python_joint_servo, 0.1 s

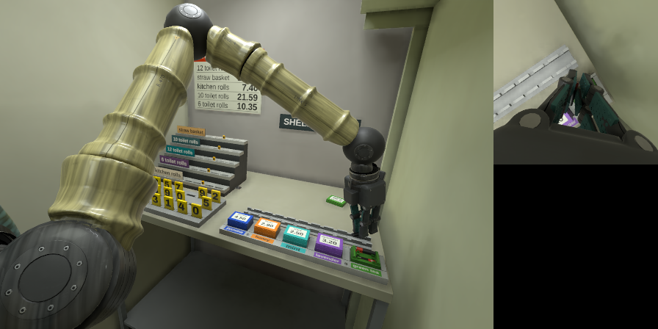R joints 138 15 -89 119 64 -46 -41, 203 -821 922, 1 -26 -97, -100 -3 0, 9. Torso joints 467. Camera -212 -368 1249, 92 -26 -30, -26 -96 4
arm.servo_j([2.401, 0.258, -1.553, 2.081, 1.109, -0.807, -0.718])
arm.gripper.move(0.009)
torso.move(0.467)

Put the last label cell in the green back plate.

arm.servo_j([2.348, 0.256, -1.578, 2.089, 1.112, -0.832, -0.575])
arm.gripper.move(0.000)
